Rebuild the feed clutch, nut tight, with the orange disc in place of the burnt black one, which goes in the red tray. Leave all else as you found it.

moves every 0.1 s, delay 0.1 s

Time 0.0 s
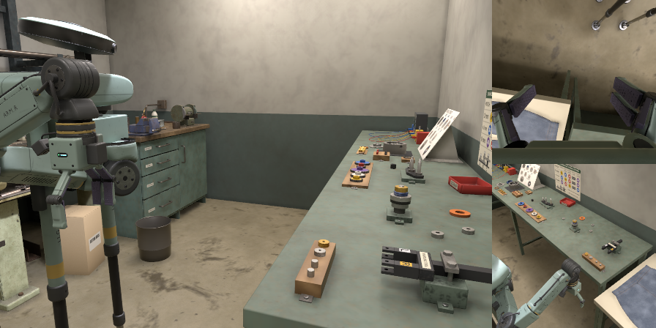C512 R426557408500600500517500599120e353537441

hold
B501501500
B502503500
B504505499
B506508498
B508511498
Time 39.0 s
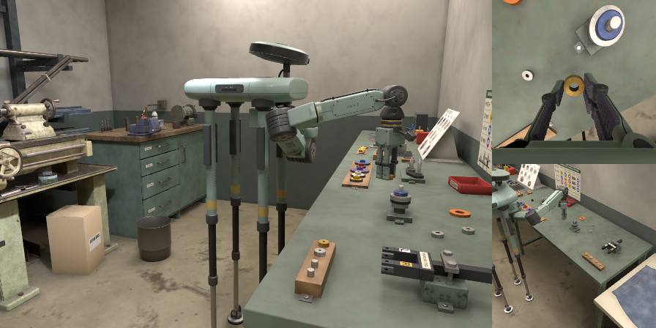C512 R615572539500600499413499450034e527533551

R500547506501508500500e494518496
R499533502500505500500e496514497
R499520501500502500515e497510498
R500508500e498505499
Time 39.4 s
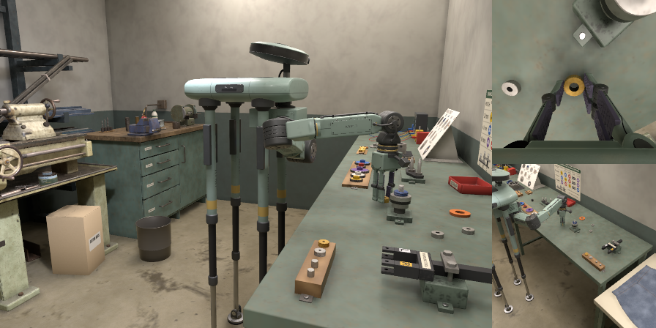C512 R615589541500600500409500459034e526539550

Re499501500
hold
hold
hold
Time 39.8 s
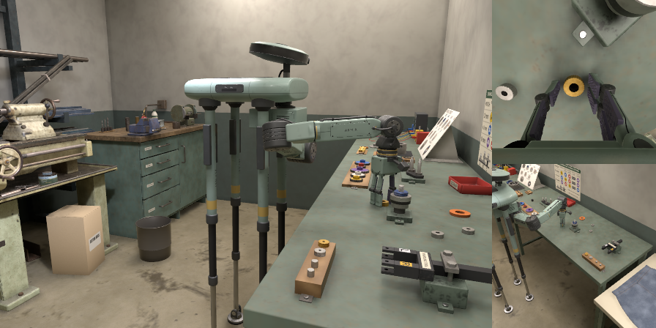C512 R615591541500600500409500459049e526539550

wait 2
R500492500500500500523
R500483500
R500468498e503485504
R500457495e505480505
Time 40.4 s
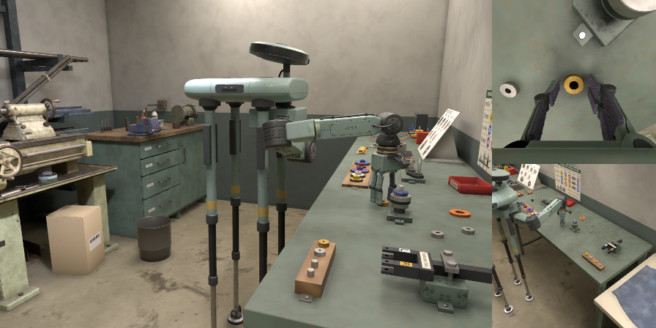C512 R615587541500600500409500459053e526538550

R500451489e508478505
R501453482e510480504
R501463470e513486501
R501475459e516494497
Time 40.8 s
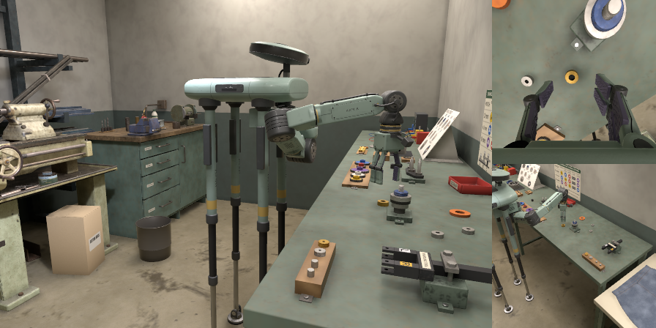C512 R615567536500600500409500459072e530528552

R501489451e518500494
R501499450e518504493
R501511459e513508493
R500521470e507512493
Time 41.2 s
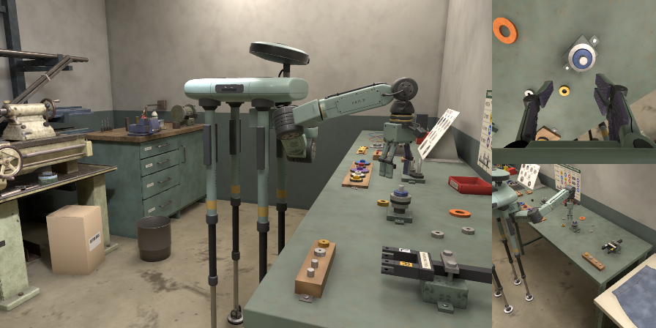C512 R616562516500600501409500459072e537529550

R500528483e500514494
R500530493e495514496
R500524499
R500515501
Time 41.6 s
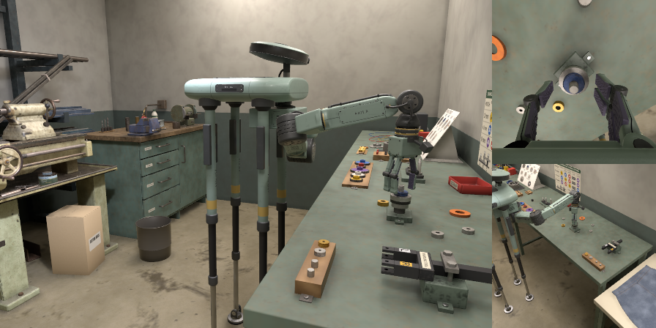C512 R616572510500600500409500458072e537534548

R500507500
R500502500
hold
R500500500500500500475
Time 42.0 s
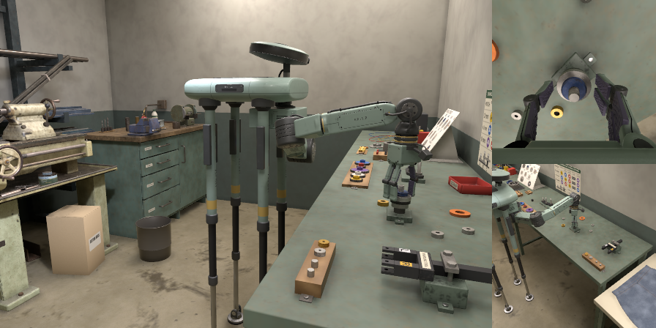C512 R616576510500600500409500458072e536536547

hold
hold
hold
hold
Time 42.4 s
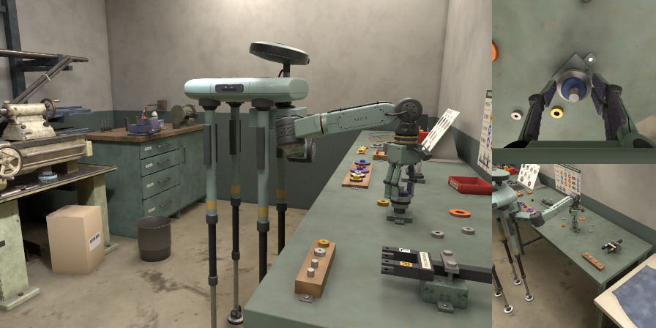C512 R616576510500600500409500458057e536536547

hold
hold
hold
hold
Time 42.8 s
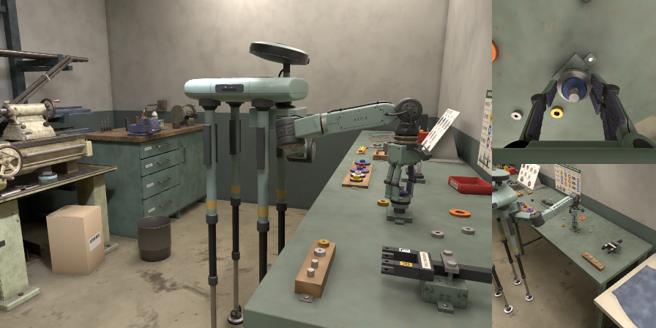C512 R616576510500600500409500458057e536536547

hold
R500492500
R500483500
R500471500e505485504
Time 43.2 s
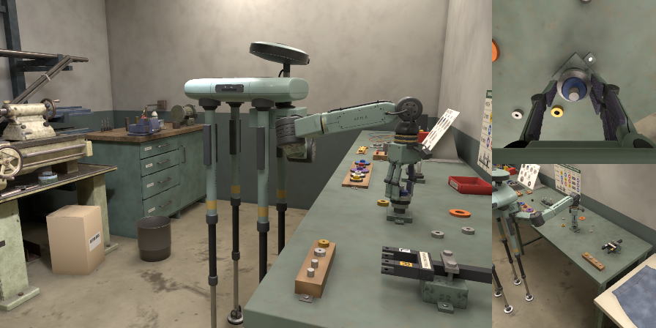C512 R616574510500600500409500458057e536536547

R499463500e508481505
R496466496e506484505
R492476489e505490503
R484488480e500496502
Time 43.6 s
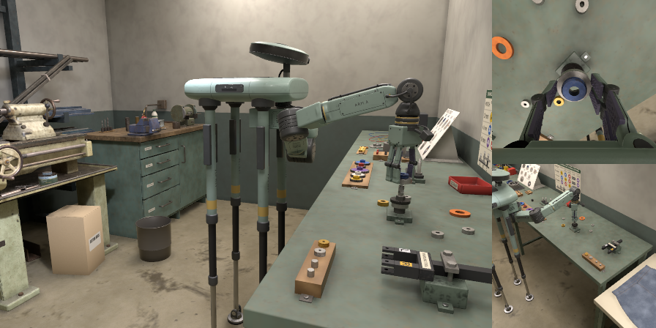C512 R614561508500600500409500458057e539529549

R478494473e497500501
R474499469e496503500
R474502467e498504499
R475511469e496508498
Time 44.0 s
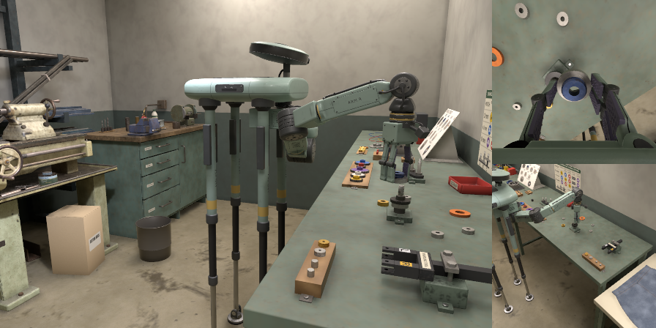C512 R606560498500600500409500458057e538529549

R478519472e495511497
R482529478e492515497
R487535484e490518497
R492538490e490518497
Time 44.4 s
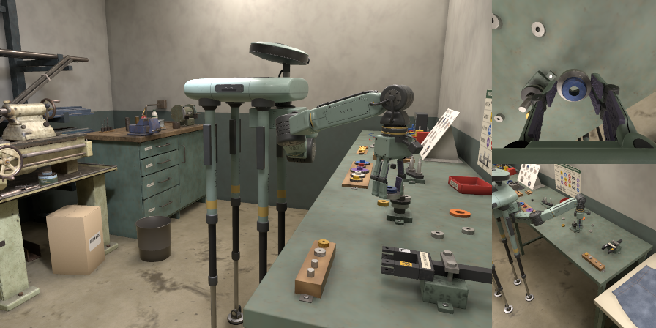C512 R597569487500600500409500458057e537534548

R494540494
R497536497
R498531499
R500523500
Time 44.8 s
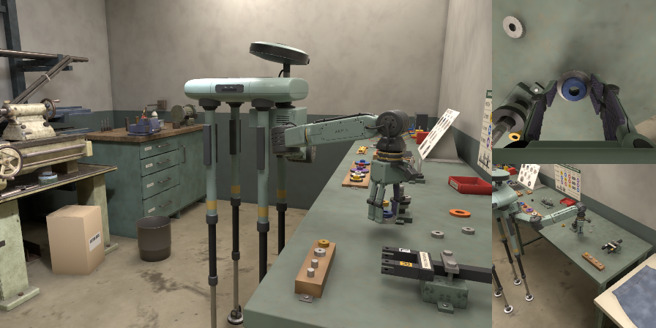C512 R595586485500600500409500459057e532544546

R500517500500500500515
R500508500
hold
hold
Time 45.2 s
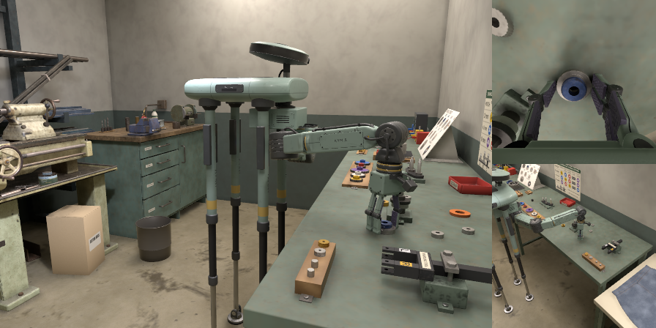C512 R595591485500600500409500459067e531546546

hold
hold
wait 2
R500486500e502490502
R500472500e505482503
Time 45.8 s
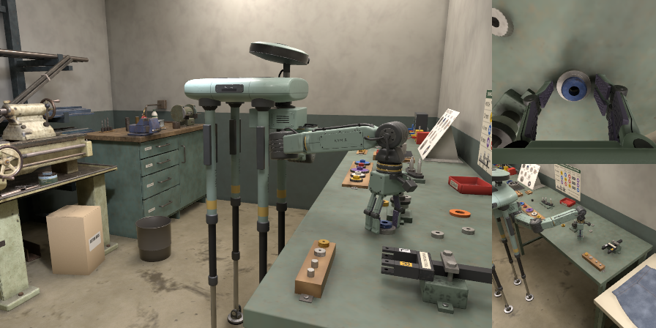C512 R595589485500600500409500459072e531545546

R502458502e508476504
R504453505
R510452512
R515457519
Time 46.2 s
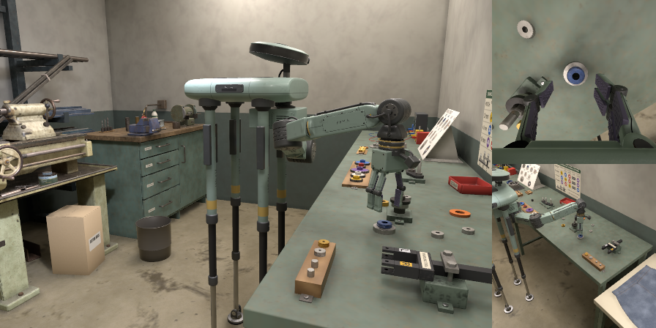C512 R597571487500600500409500459072e535536548

R523470528e507483504
R529482535e504487504
R532493539e503492503
R531501537e504497501
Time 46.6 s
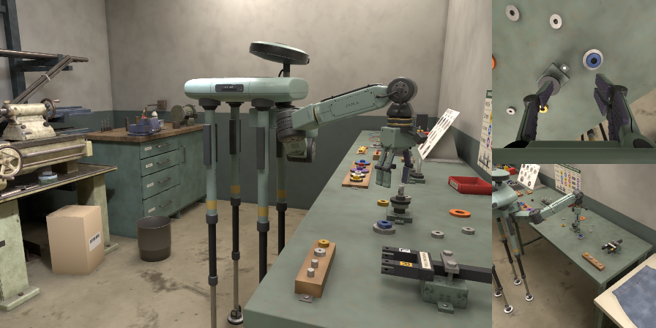C512 R606562498499600499409499459072e537531549

R525511531e502503499
R518521523e499508497
R510531512e495514496
R503535504e493517495
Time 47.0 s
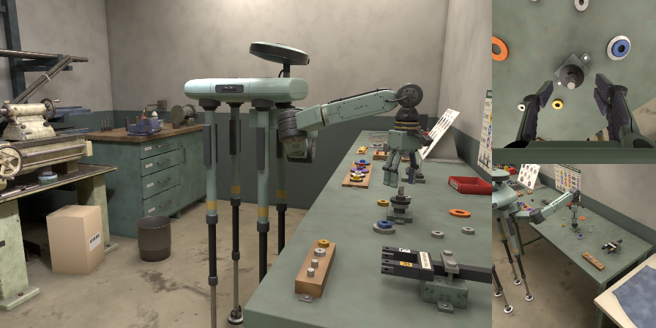C512 R616570511499600499409499459072e538532548

R500529500e493515497
R500519499e495511498
R500509500e499504499
hold
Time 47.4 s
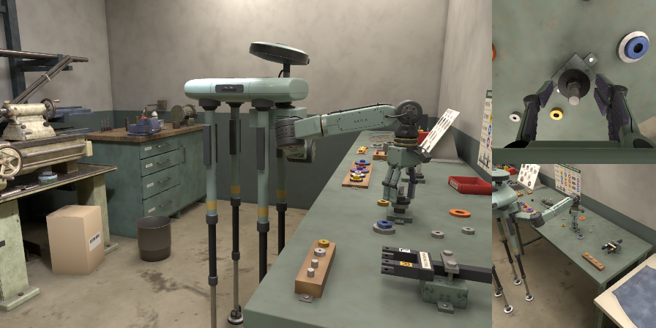C512 R616578510499600500409500459072e536537547

hold
R500499500500500499474
hold
R500500500500500500500
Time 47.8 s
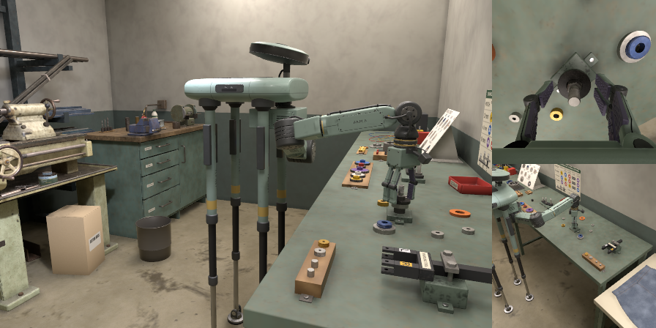C512 R616578511500600500409500459071e536537547

hold
hold
hold
hold
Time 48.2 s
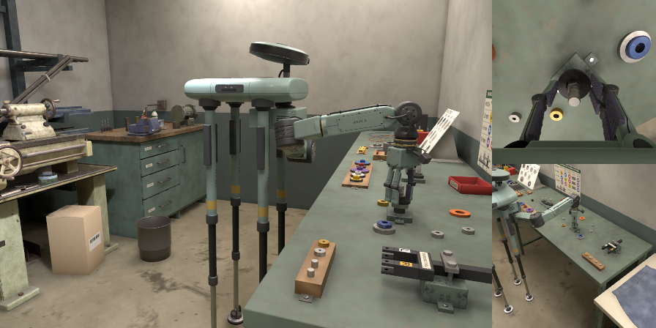C512 R616579511500600500409500459056e536537547

hold
hold
hold
R500491500
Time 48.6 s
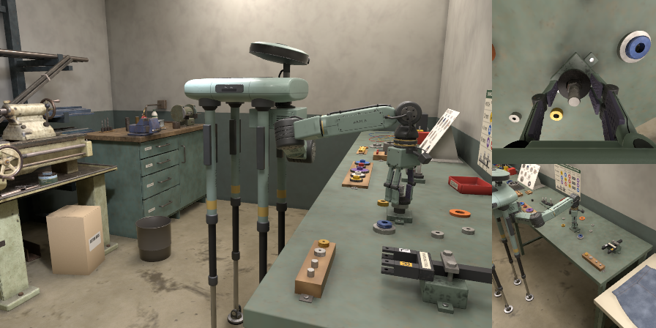C512 R616578511500600500409500459055e536537547

R500480500
R500466500
R501459501500502500500e510478505
R510463507500508500500e514477506
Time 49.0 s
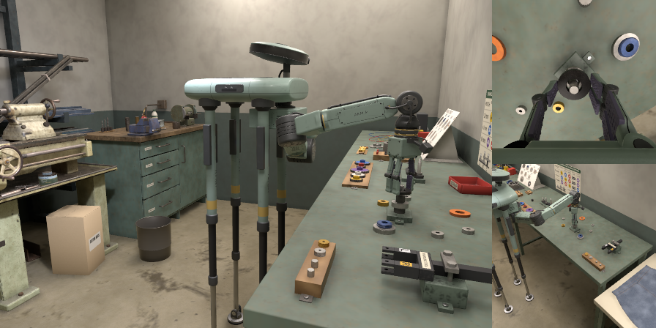C512 R616569511500600500409500459055e537534548

R520475516500515500500e517481504
R533488525500520501500
R541496531500521500500
R545500535500520500500e531500496
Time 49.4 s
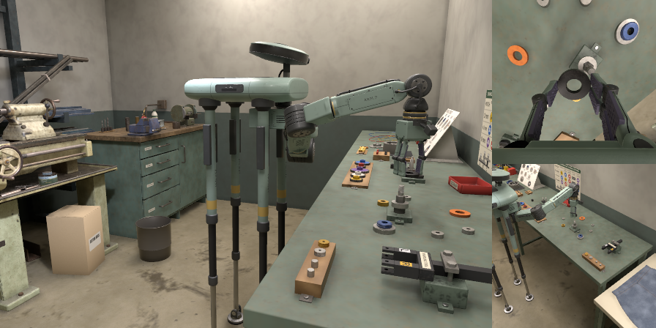C512 R626559518499600500402499480055e544526550

R545501535500520500500e534502496
R546500536500521500500e535497500
R545500535500521499500e534492504
R546500536500521499500e536490506
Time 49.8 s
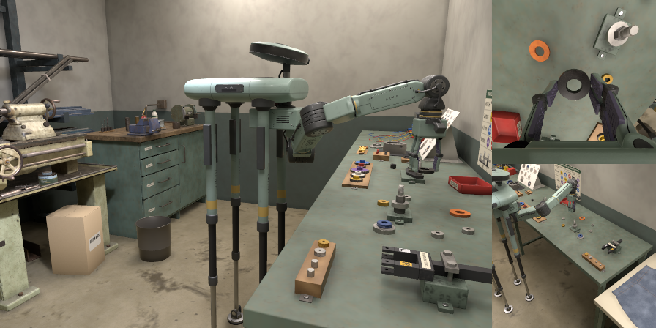C512 R644560533499600500400499509055e558525549

R546500536500520499500e538491508
R545500534500520500500e539492510
R545500534500520499500e542499509
R546500536500521499500e545507508
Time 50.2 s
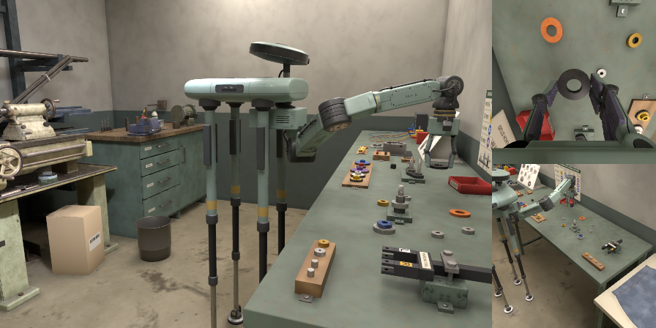C512 R663560548499600500407499537055e574521552

R545501536500521500500e545505512
R544500534500520500500e544499518
R546499535499521499500e544497523
R545500535499520499500e543498526
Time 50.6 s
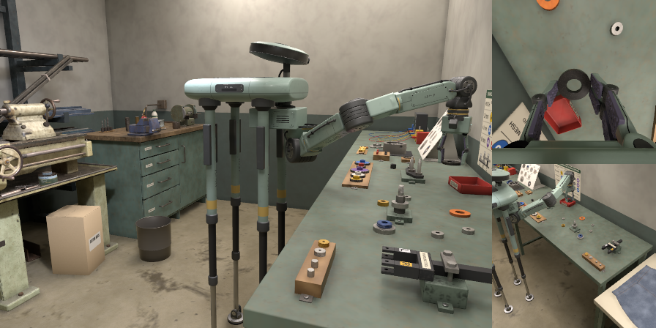C512 R682560563499600500422499563055e593523558

R546500536500521499500e545500529
R545500535500520499500e544502532
R545501534499520499500e544504536
R545506534499521499500e544508540
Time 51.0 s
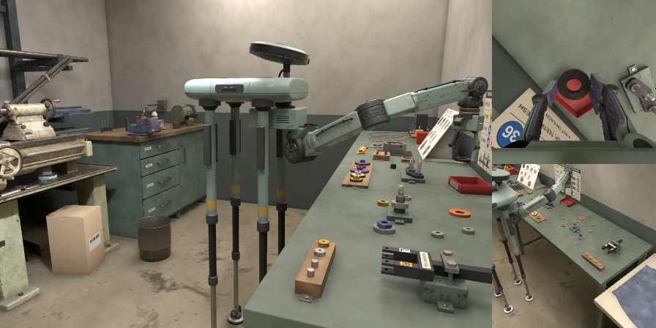C512 R700560577499600500444499583055e611523570

R543513533500521499500e541512540
R536524527500520499500e532516531
R527532520499520500500e522518521
R515530511500519500500e511514507
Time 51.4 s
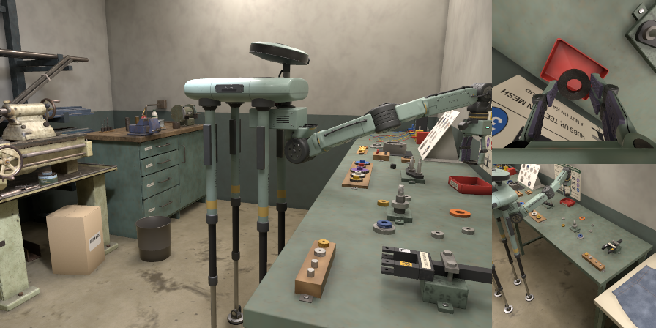C512 R717567590499600500471500596055e628527587

R506521504500516499500
R501510500500512499500
R500505499500506500500
R500502500500503500500
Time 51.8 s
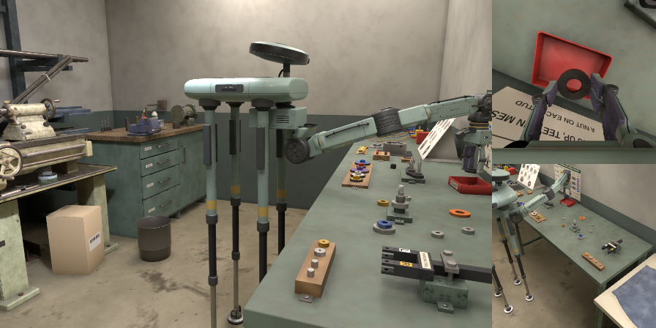C512 R719574592500600500491500600055e631531588

R500501500
hold
hold
hold
R500509500
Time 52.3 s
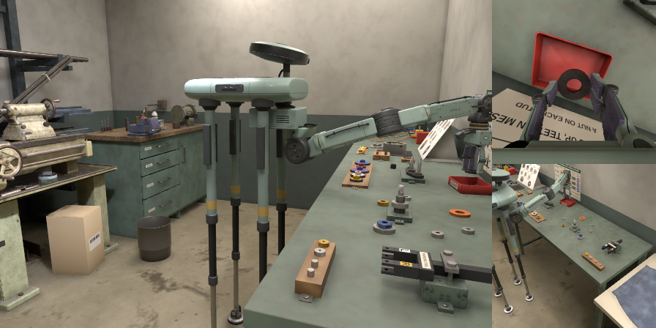C512 R719575592500600500493500600055e631532588

R500519500
R500531500
R500535500
R499529500e498509491
